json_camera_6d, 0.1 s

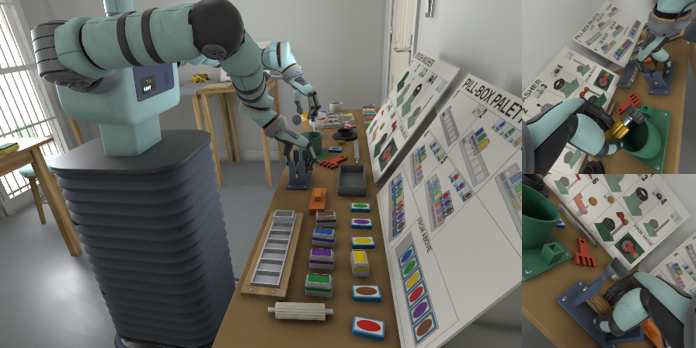R 102 -18 856, 10 90 42, 97 1 -26, 26, tips 13 21 104, 17 59 105, 3 59 105. L 139 -182 994, 10 91 41, -72 -22 66, 17, tips 13 -24 104, 18 -54 106, 3 -55 105. Base. Camera 386, -11 -90 -42
{"right": {"position": [0.102, -0.018, 0.856], "rotation": [0.235, -0.428, 0.873, 0.967, 0.008, -0.256], "gripper": 0.026, "thumb": [0.013, 0.021, 0.104], "index": [0.017, 0.059, 0.105], "middle": [0.003, 0.059, 0.105]}, "left": {"position": [0.139, -0.182, 0.994], "rotation": [-0.688, 0.365, -0.628, -0.719, -0.217, 0.661], "gripper": 0.017, "thumb": [0.013, -0.024, 0.104], "index": [0.018, -0.054, 0.106], "middle": [0.003, -0.055, 0.105]}, "base": [0.000, 0.000, 0.000]}

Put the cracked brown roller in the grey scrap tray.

{"right": {"position": [0.102, -0.017, 0.855], "rotation": [0.235, -0.428, 0.872, 0.967, 0.008, -0.256], "gripper": 0.027, "thumb": [0.013, 0.019, 0.104], "index": [0.017, 0.060, 0.105], "middle": [0.003, 0.058, 0.105]}, "left": {"position": [0.138, -0.182, 0.993], "rotation": [-0.688, 0.365, -0.628, -0.718, -0.217, 0.661], "gripper": 0.002, "thumb": [0.014, -0.038, 0.100], "index": [0.017, -0.043, 0.102], "middle": [0.003, -0.051, 0.104]}, "base": [0.000, 0.000, 0.000]}
